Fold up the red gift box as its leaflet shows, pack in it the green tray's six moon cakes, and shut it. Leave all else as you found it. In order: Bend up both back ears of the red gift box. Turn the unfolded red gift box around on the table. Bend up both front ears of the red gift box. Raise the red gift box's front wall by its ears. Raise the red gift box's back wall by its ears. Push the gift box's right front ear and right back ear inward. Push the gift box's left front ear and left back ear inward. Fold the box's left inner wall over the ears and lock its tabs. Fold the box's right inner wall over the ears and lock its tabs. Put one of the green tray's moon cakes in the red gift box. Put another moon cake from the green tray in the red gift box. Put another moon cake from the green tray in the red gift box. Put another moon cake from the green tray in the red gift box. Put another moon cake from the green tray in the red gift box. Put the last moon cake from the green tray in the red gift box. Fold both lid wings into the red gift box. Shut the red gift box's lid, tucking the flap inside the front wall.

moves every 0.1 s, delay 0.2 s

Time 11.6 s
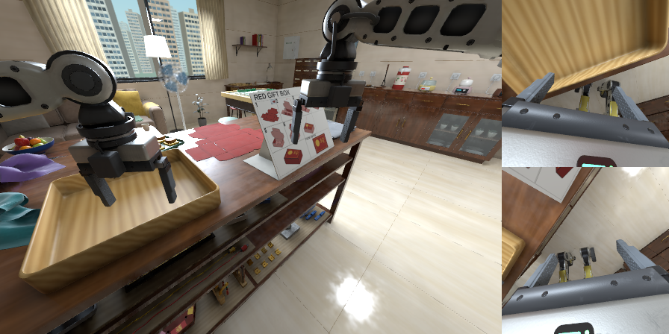C532 R541539342500600500600500507110e586496288 L445558313500600500600500507110e388514270 E496531

hold
R500498500 L500498500
R500493500e500493500 L500493500e500493500
R500485500e500485500 L500485500e500485500
R500479500e500480500 L500479500e500480500
R500475500e499478500 L500475500e501478500
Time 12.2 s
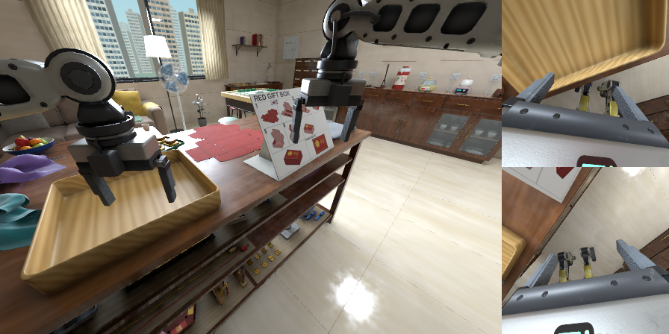C532 R541538342500600500600500507110e586496288 L445558313500600500600500507110e388515270 E496531

R500475500e499478500 L500475500e501478500
R500478500e500479500 L500479500e500479500
R500479500e500479500 L500479500e500479500
R500480500e500479500 L500480500e500479500
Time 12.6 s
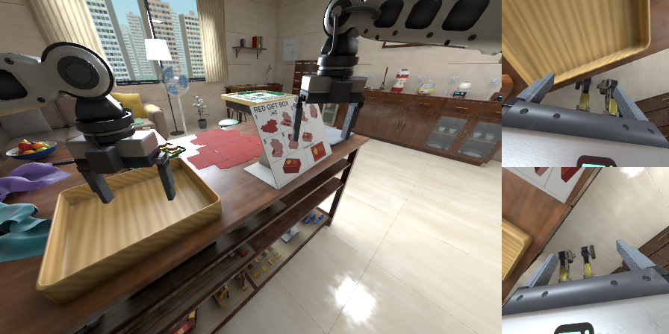C532 R541537342500600500600500507110e586496288 L445556313500600500600500507110e388515270 E496531

R500481500e500479500 L500481500e500480500
R500480500e500480500 L500481500e500480500
R500480500e500480500 L500480500e500480500
R500480500e500480500 L500480500e500480500
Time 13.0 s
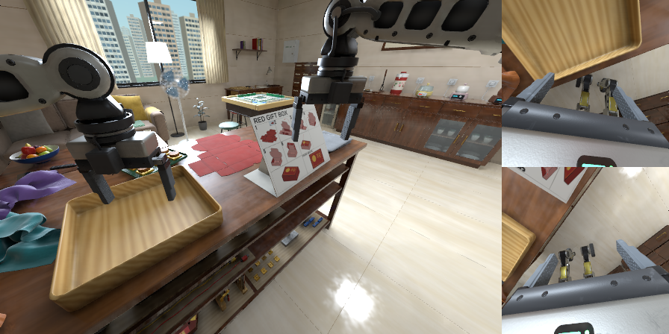C532 R541537342500600500600500507110e586496288 L445557313500600500600500507110e388515270 E496531

R500481500e500480500 L500481500e500480500
R500486500e502482500 L500485500e499482500
R500493500e502488501 L500492500e499488500
hold
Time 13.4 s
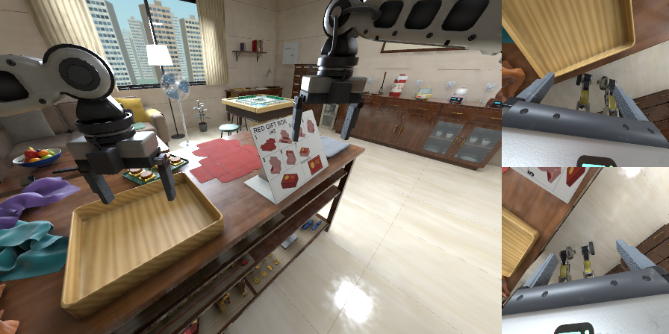C532 R541537342500600500600500507110e586496288 L445557313500600500600500507110e388515270 E496531

hold
hold
hold
hold
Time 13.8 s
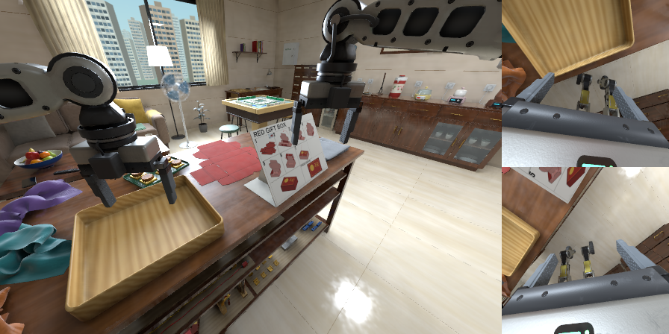C532 R541539342500600500600500507110e587496288 L445559313500600500600500507110e388515270 E496531

E490500
E464500
E432500
E406501
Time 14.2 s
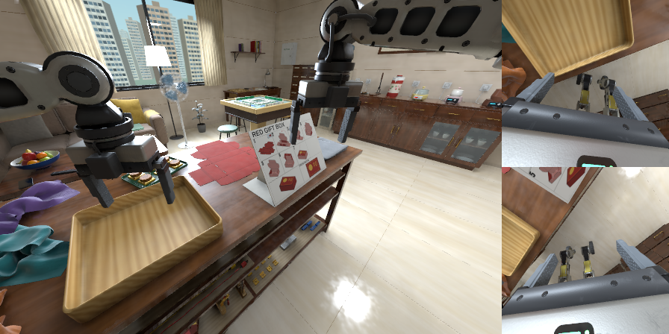C532 R538539343500600500600500509110e585496290 L443559311500600500600500509110e387514268 E494531

E399501
E413501
E444500
hold
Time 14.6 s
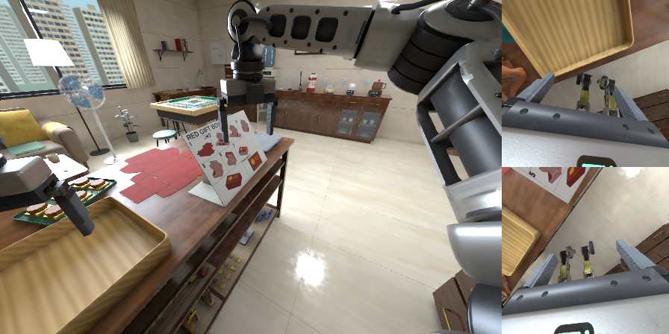C532 R492539349500600500589500546110e556496317 L416559285500600500589500545110e380514223 E473531

hold
hold
hold
hold
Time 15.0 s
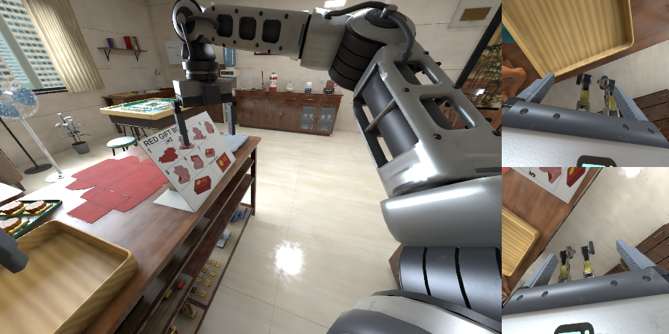C532 R475539347500600500582500558110e542496324 L409559272500600500582500557110e381514206 E465531

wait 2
B500500496
B500500488
B500500479
B500500471
R501500500 L501500501 B500500464
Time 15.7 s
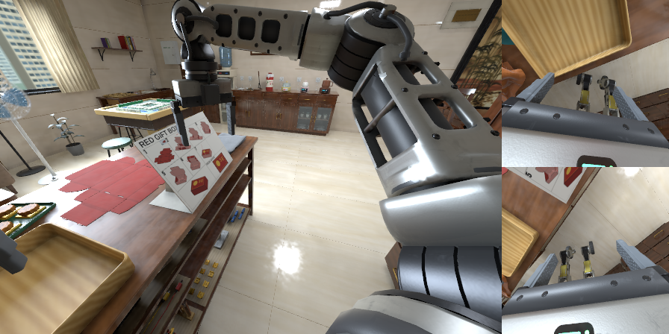C532 R475539347500600500582500558110e541496325 L408559272500600500582500558110e382514205 E464531

B500500457
B500500450
B500500443
R501499501 B500500437
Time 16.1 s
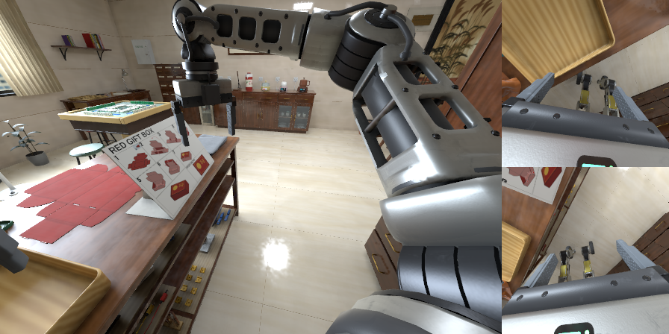C532 R475539347500600500582500558110e540496325 L409559272500600500582500558110e382514204 E464531

B500500432
R501500500 B500500427
B500500424
B500500422
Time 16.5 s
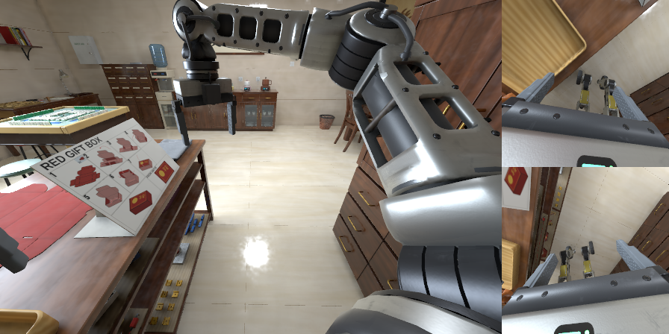C532 R475539347500600500582500558110e540496325 L409559272500600500582500558110e382514203 E464531

B500500420
B500500418
B500500418
B500500419
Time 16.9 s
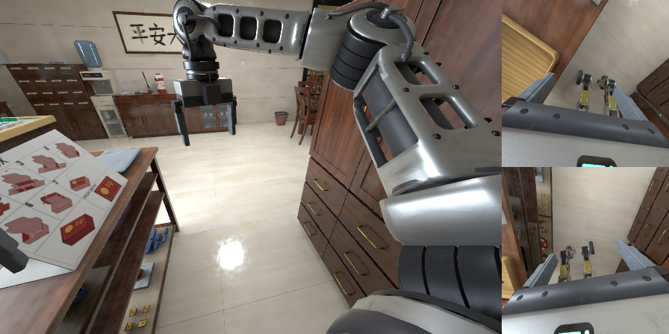C532 R475539347500600500582500558110e539496325 L409559272500600500582500558110e382514202 E464531

B500500420
B500500423
B500500426
B500500431
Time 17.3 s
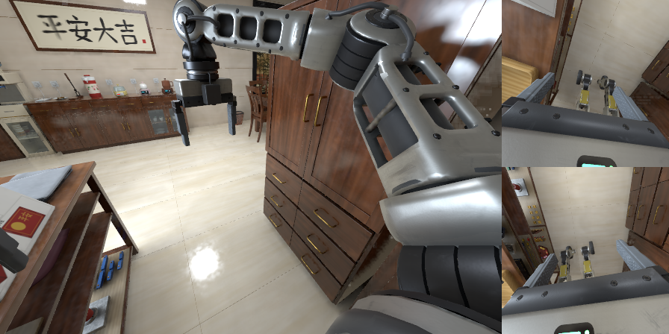C532 R475539347500600500582500558110e540496325 L409559272500600500582500558110e382514203 E464531

B500500435
B500500441
B500500447
R499500500 B500500454
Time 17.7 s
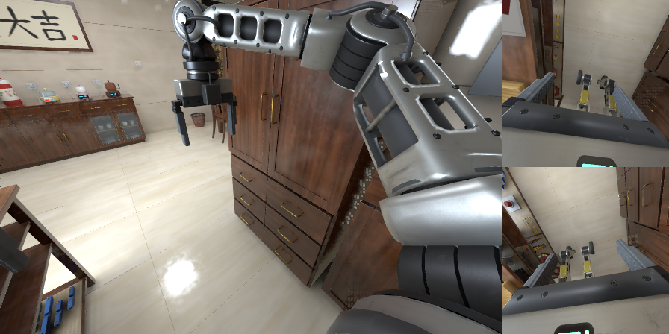C532 R475539347500600500582500558110e540496325 L409559272500600500582500558110e382514203 E464531

B500500461
B500500468
B500500476
R499500499 B500500485
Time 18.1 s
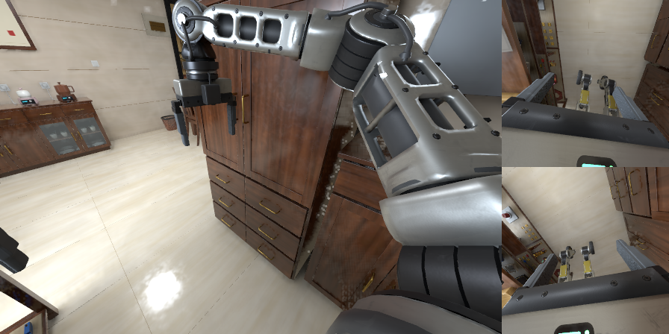C532 R475539347500600500582500558110e541496325 L409559272500600500582500558110e382514205 E464531

L499500499 B500500494
B502500499
B505500501
B510500502
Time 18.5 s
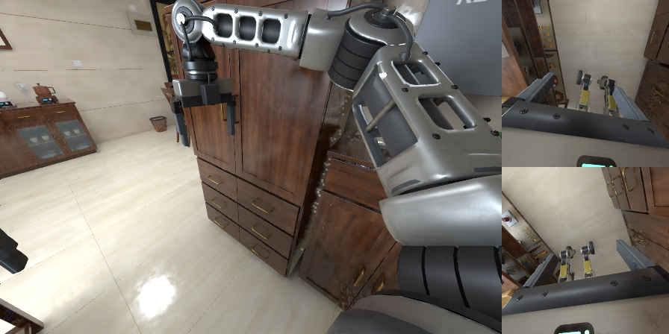C532 R475539347500600500582500558110e542496324 L408559272500600500582500558110e382514206 E464531

B515500503
R499500501 B520500503
B524500504
B528500505
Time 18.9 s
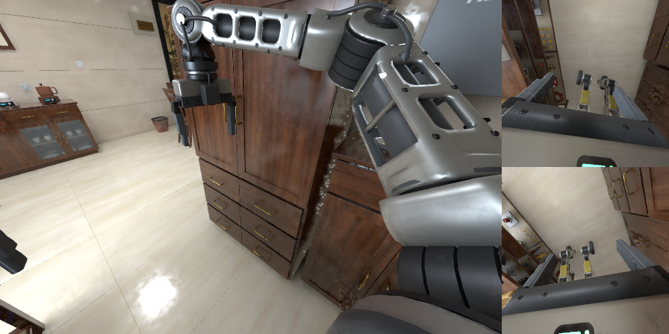C532 R475539347500600500582500558110e543496323 L408558272500600500582500558110e382514205 E464531

B532500506
B536500506
B540500507
B544501508
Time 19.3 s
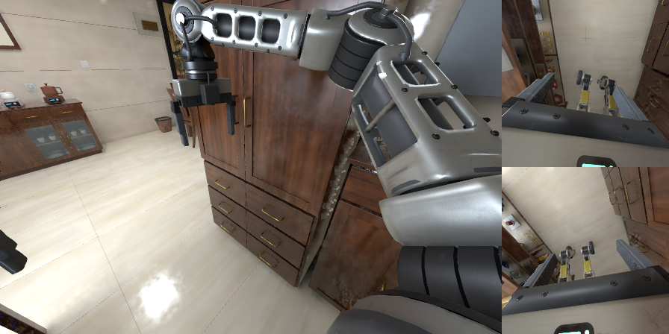C532 R475539347500600500582500558110e543496323 L408558272500600500582500558110e383514205 E464531

B548501508
B551500509
B554500510
B557501510
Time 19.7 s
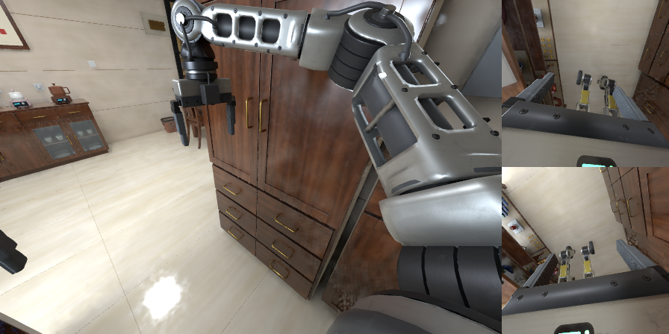C532 R475539347500600500582500558110e544496322 L408559272500600500582500558110e383514204 E464531

B560501510
B563500511
B566500512
B567501512
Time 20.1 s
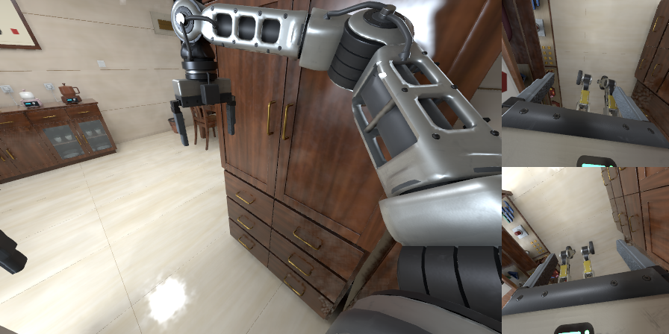C532 R475539347500600500582500558110e545496321 L408559272500600500582500558110e384514204 E464531

B569501512
B571501512
B572501513
B573501513
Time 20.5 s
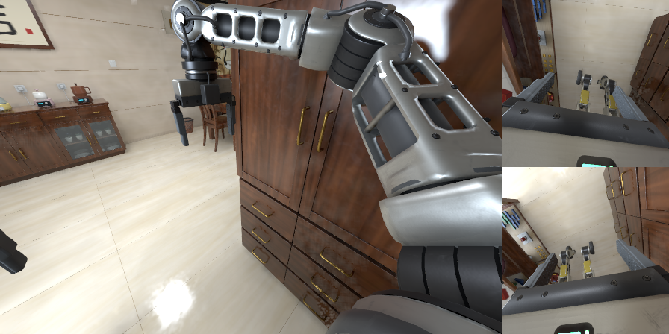C532 R475539347500600500582500558110e545496321 L408559272500600500582500558110e384514204 E464531

B574501513
B574501513
B574501513
B574501513
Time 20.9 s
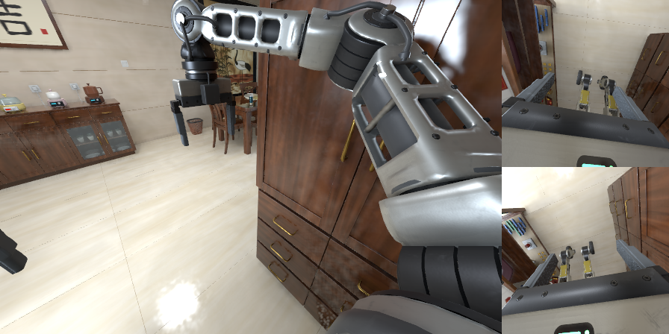C532 R475539347500600500582500558110e545496321 L408559272500600500582500558110e384514203 E464531

B574501513
B574501513
B573501513
B571501513
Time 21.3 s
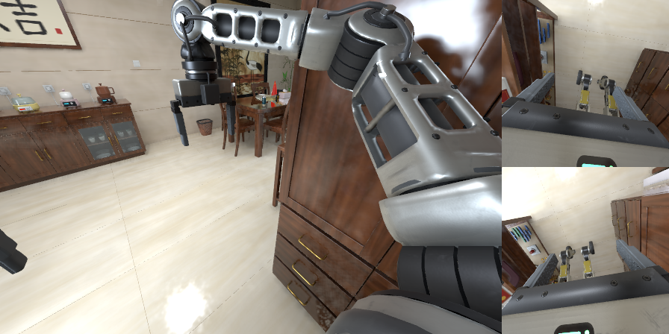C532 R475539347500600500582500558110e545496321 L408559272500600500582500558110e384514203 E464531

B569500513
B568500512
B566501511
B564501511
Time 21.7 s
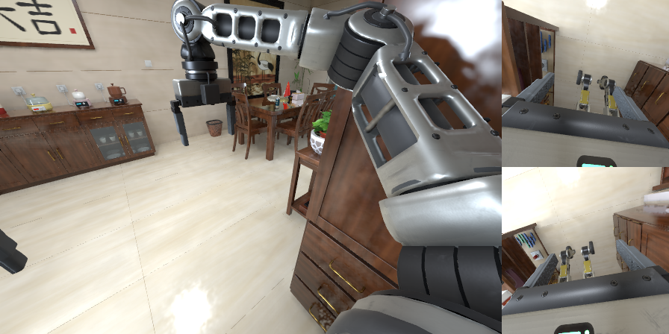C532 R475539347500600500582500558110e545496321 L408559272500600500582500558110e384514203 E464531

B561501511
B558500511
B555500510
B553501509
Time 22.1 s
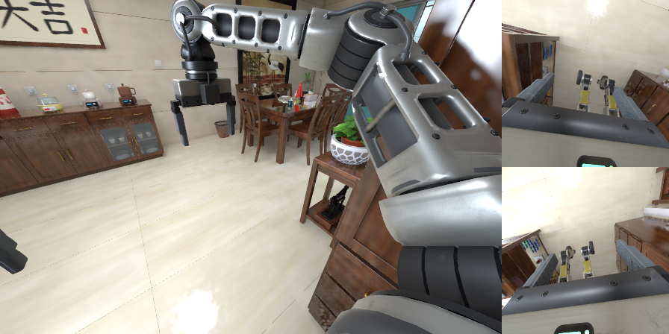C532 R475539347500600500582500558110e544496321 L408559272500600500582500558110e383514204 E464531

B549501508
B545500508
B541500508
B538500507
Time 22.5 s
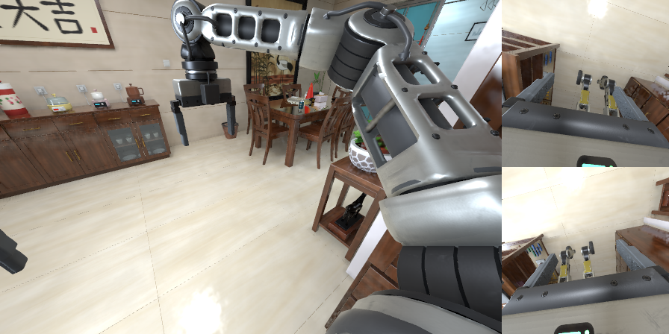C532 R475539347500600500582500558110e544496322 L409559272500600500582500558110e383514204 E464531

B534500506
B530500505
B525500504
B521500504
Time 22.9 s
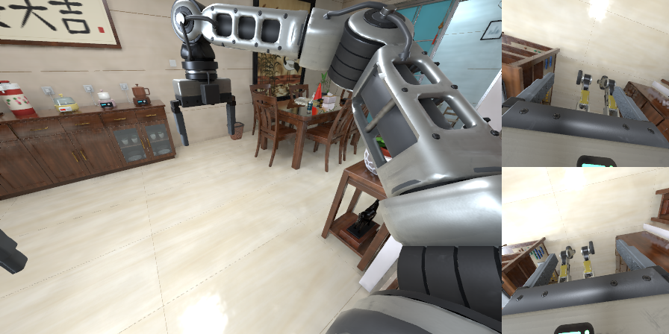C532 R475539347500600500582500558110e543496323 L409559272500600500582500558110e383514205 E464531

B516500503
B512500502
B507500501
B503500501
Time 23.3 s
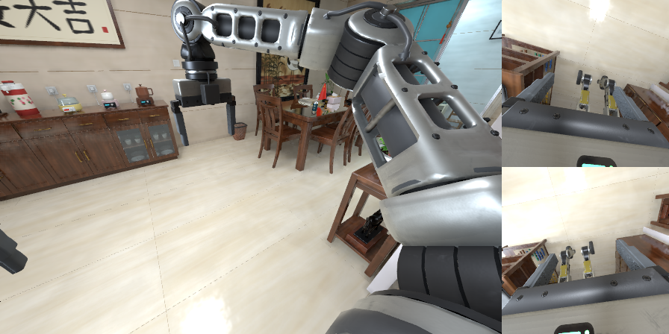C532 R475539347500600500582500558110e543496323 L409559272500600500582500558110e382514205 E464531

B502500502
B506500504
B510500507
B514500510
